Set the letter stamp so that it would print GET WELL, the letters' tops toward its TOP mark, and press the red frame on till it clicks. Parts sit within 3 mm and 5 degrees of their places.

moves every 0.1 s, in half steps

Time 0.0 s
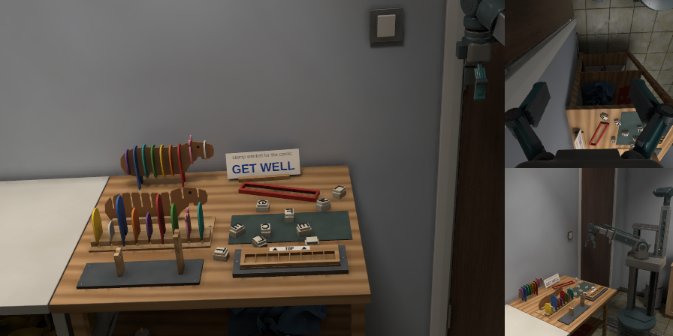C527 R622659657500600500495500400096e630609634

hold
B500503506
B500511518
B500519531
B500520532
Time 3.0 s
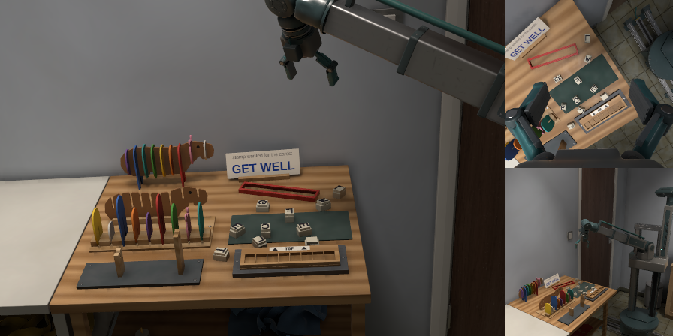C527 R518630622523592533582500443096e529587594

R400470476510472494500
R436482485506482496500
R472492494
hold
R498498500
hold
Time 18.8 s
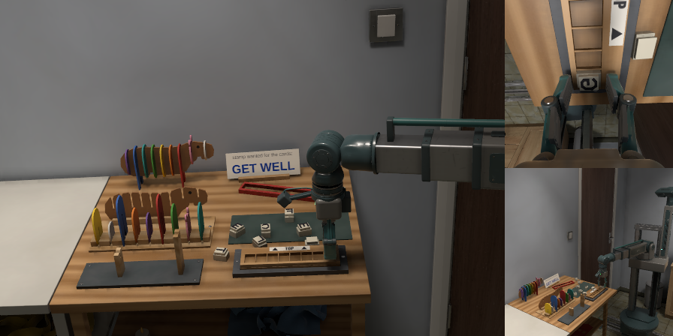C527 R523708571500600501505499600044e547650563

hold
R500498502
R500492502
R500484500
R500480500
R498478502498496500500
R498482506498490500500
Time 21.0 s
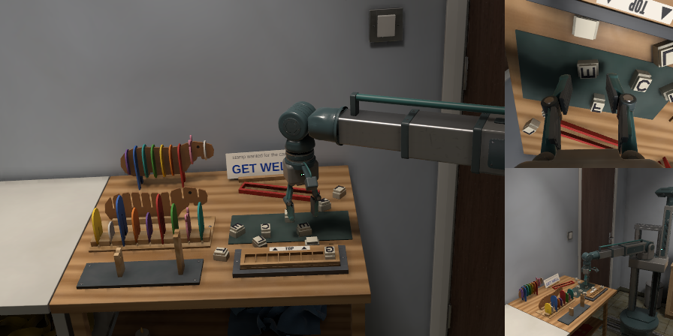C527 R511704603500600500403500477044e533647591

hold
hold
R500500500
R500502500
R500512500
R500524500
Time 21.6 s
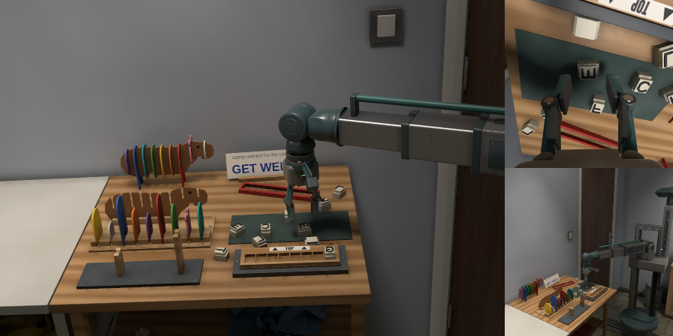C527 R511705603500600500403500476044e533647591

R500536500
R500542500
R500538500
R500530500
R500518500
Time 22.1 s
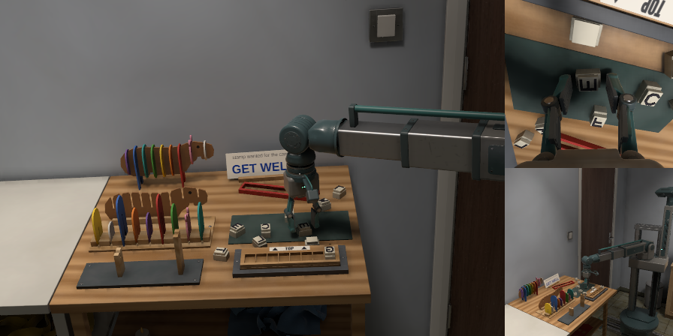C527 R511712603500600500403500476044e533654591

R500512500500500500460
R500506500500500500460
R500502500500500500460
hold
R500500500500500500461
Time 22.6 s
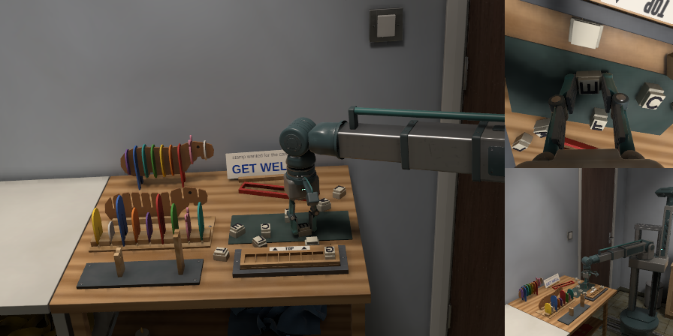C527 R511714603500600500403500476031e533655591

hold
hold
hold
R500498500
R500488500
R500476500
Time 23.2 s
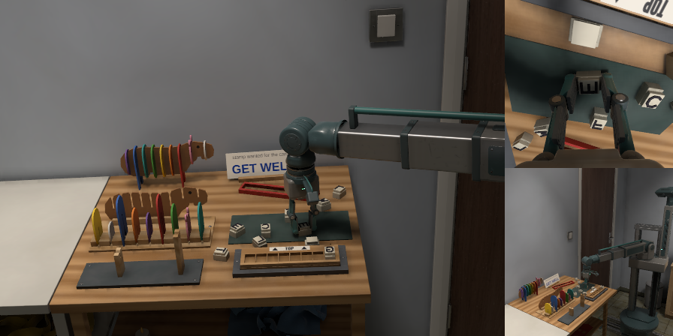C527 R511713603500600500403500476031e533655591

R500460500
R500448500
R500448496500508500500
R502454488500520500500
R504468472500548500500
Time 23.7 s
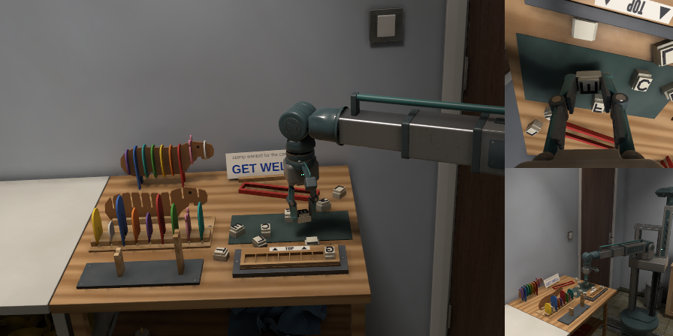C527 R511703602500600500402500483031e533647591

R509478454500576500500
R511488438500602500500
R513494430500616500500
R513496428500624500500
R513498426500628500500
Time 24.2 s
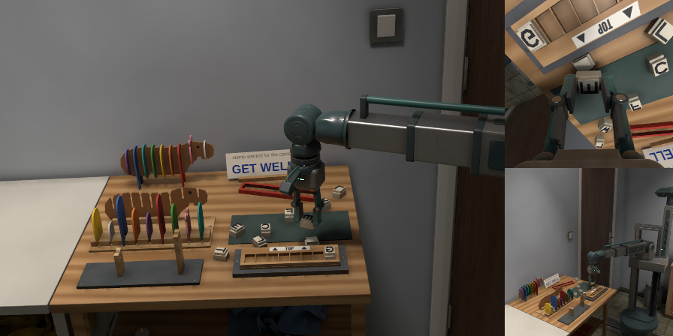C527 R514701589500600500416500555031e536644580

R513500426500628500500
R513500424500628500500
R513502430500622500500
R513502436498610500500
R509504454498582500500
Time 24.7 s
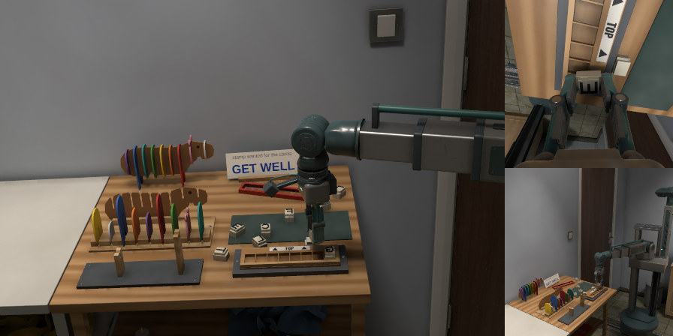C527 R516701574500600500488500599031e539644567

R506508470500554500500
R502520486
R500532494500512500500
R500534498
R500528500
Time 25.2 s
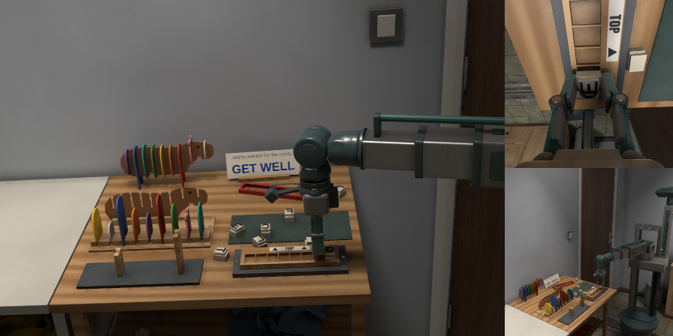C527 R517706572501600500505500600031e540648564

R500518500
hold
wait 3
R500502500
R500504500
R500508500
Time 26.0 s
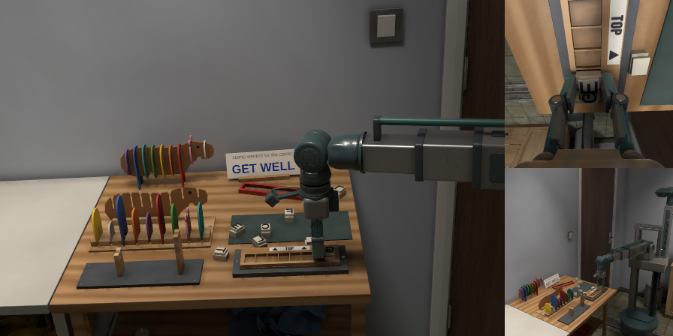C527 R517708572500600500505500600031e540650564

R500510500
R500512500
R500512500
R500510500
hold
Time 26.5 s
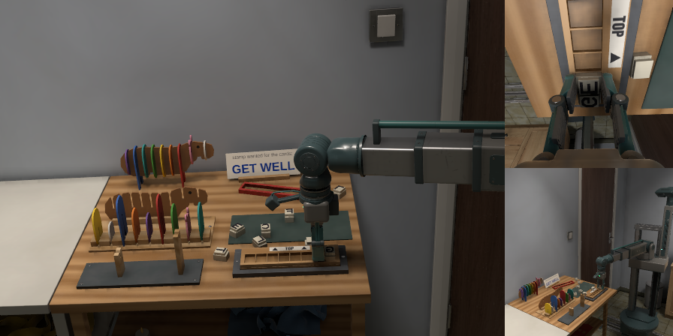C527 R517710572500600500505500600031e540652564

hold
hold
R500500500500500500513
hold
hold
hold
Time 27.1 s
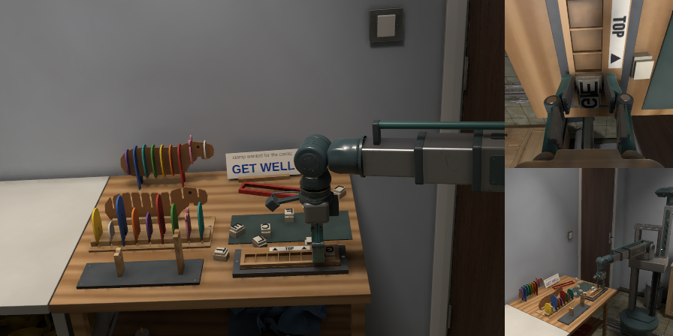C527 R517710572500600500505500600044e540652564

R500498500
R500492500
R500482500
R500472500
R500466500500498500500
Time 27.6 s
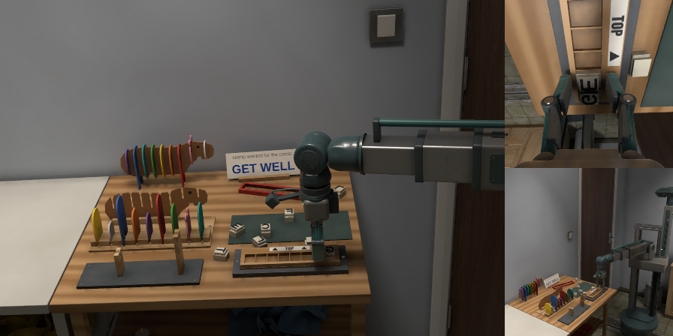C527 R517709572500600500505500600044e540650564

R492470502500492500500
R476478506500482500500
R440488513500460500500
R402492522500434500500
R370496530500410500500
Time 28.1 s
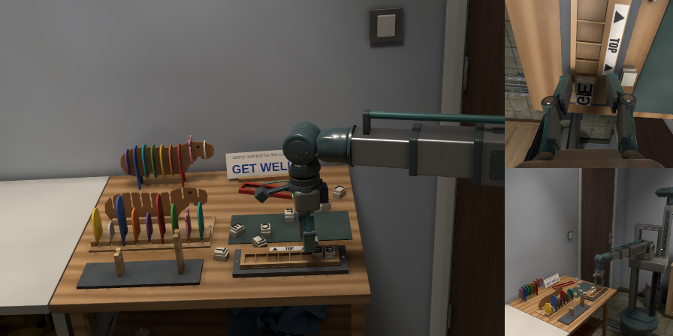C527 R509703573500600500486500599044e533646566

R349498534500396500500
R341500536500390500500
R339500535500390500500
R349498536500394500500
R363498532500404502500
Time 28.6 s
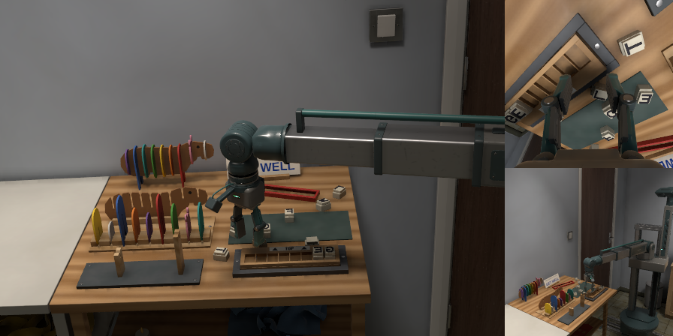C527 R477703581501600500421501562044e500646573

R400498524500428502500
R436498515500454502500
R470498506500478500500
hold
R498500500
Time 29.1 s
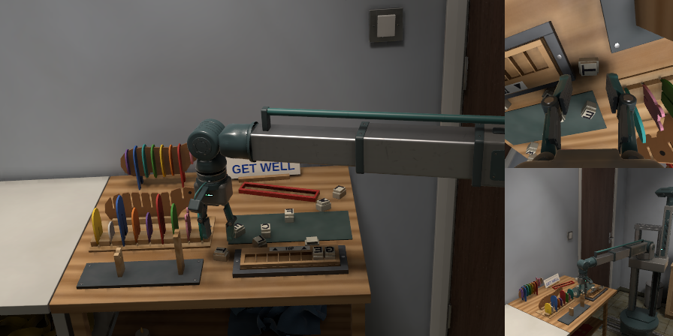C527 R463703584500600500405500531044e486646576

hold
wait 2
R500512500500500500492
R500526500
R500538500
R500542500
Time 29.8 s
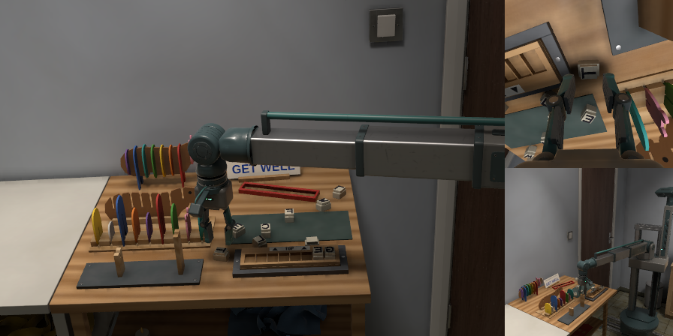C527 R463705584501600500405500531036e487649576

R500536500
R500530500
R500520500
R500512500500500500464
hold
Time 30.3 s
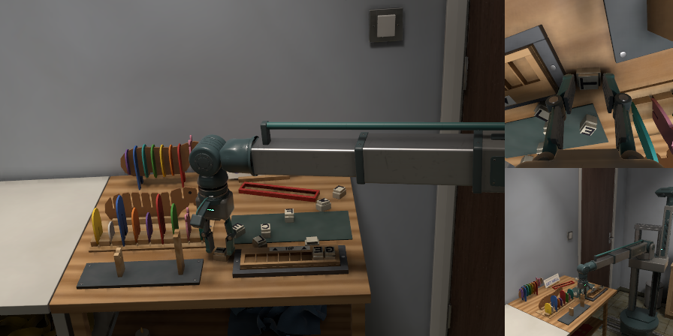C527 R463712584501600500405500531036e487654576

hold
hold
hold
hold
R500498500
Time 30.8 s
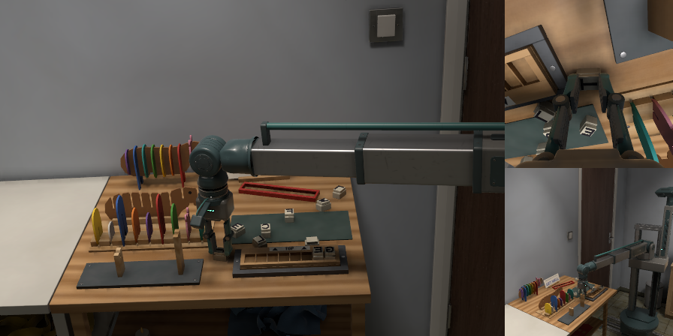C527 R463712584501600500405500531024e486654576

R500490500
R500476500
R500460500
R502446500500498500500
R506446498500492500500
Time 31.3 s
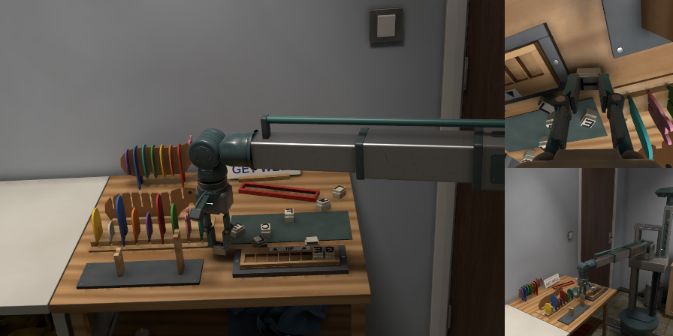C527 R463708584500600500405500531024e487649576

R516450496500480500500
R542464489500454500500
R568476483500426500500
R594488477500400500500
R606492474500384500500
